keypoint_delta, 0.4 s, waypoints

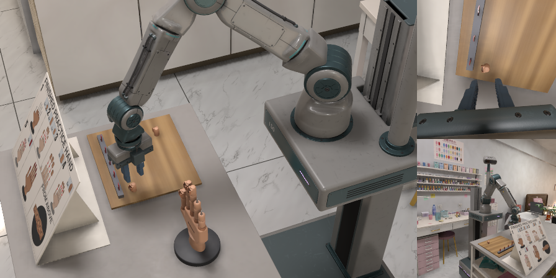R -219 1382 1239, 0 100 0, 80 0 61, 31. Base. Camera 1470, -1 71 70, 100 1 0

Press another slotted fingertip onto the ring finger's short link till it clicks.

R492515508499499501499499501 B500500500
